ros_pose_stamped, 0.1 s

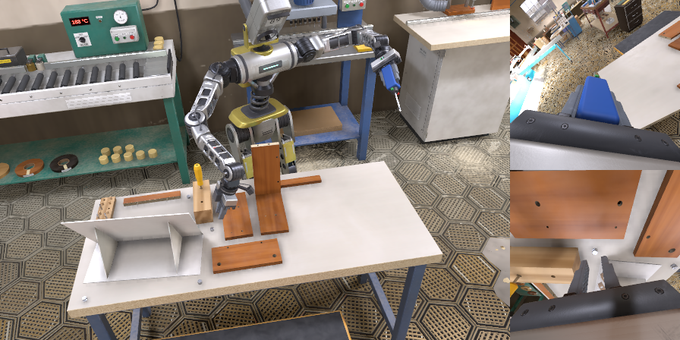R 507 -473 90, -15 -31 -94, 98 -15 -11, 24. L 502 337 404, 82 -39 -41, -56 -51 -65, 42. Base. Camera 1621 -845 1194, -71 34 -62, 48 87 -7
right_pose: {position: {x: 0.5067, y: -0.4731, z: 0.0900}, orientation: {x: 0.741, y: 0.648, z: -0.162, w: 0.066}}
right_gripper: {position: 0.0240}
left_pose: {position: {x: 0.5019, y: 0.3374, z: 0.4036}, orientation: {x: -0.683, y: 0.488, z: -0.535, w: 0.096}}
left_gripper: {position: 0.0418}
base: {forward: 0.0000, left: 0.0000, turn_left: 0.000}

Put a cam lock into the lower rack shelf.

right_pose: {position: {x: 0.5014, y: -0.4873, z: 0.0766}, orientation: {x: 0.813, y: 0.555, z: -0.157, w: 0.078}}
left_pose: {position: {x: 0.5015, y: 0.3373, z: 0.4049}, orientation: {x: -0.682, y: 0.488, z: -0.536, w: 0.097}}
left_gripper: {position: 0.0317}
base: {forward: -0.0002, left: 0.0000, turn_left: 0.000}
